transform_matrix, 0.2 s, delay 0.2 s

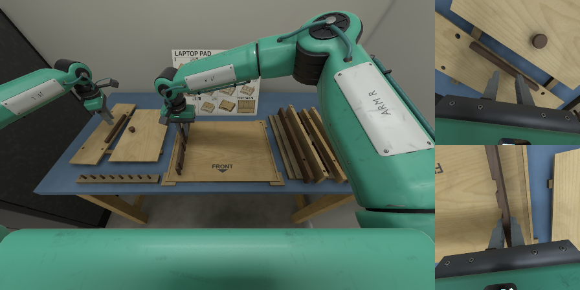R 535 138 71, -1 -1 -100, 1 100 -1, 12. L 620 478 64, 0 0 -100, -92 -38 0, 29. Base. Head 0 52. Camera 132 3 504, 62 0 -79, 0 -100 0
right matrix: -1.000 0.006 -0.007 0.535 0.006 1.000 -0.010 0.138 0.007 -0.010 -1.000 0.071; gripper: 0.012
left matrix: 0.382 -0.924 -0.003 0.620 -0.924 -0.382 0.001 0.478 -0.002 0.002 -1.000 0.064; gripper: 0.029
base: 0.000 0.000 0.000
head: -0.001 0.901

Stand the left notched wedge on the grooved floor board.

right matrix: -1.000 0.006 -0.002 0.533 0.006 1.000 -0.005 0.181 0.002 -0.005 -1.000 0.058; gripper: 0.000
left matrix: 0.506 -0.862 -0.005 0.620 -0.862 -0.506 -0.002 0.478 -0.001 0.006 -1.000 0.064
